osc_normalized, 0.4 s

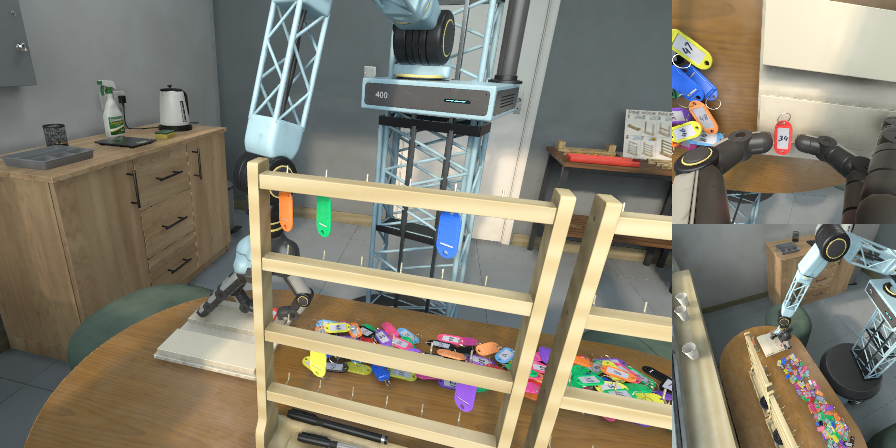R 701 -1 761, -1 0 -100, 38 -93 -1, 26, tips 0 -26 158, 30 123 158, 0 23 160, -30 125 157. Camera 1211 454 1227, -79 -49 -37, -54 84 4

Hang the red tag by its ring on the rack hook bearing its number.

[0.000, 0.000, 0.000, 0.000, 0.000, 0.000, 0.78, 0.000, 0.032, -0.002, 0.000, -0.006, 0.004, 0.000, -0.023, -0.002, 0.000, 0.000, 0.000]
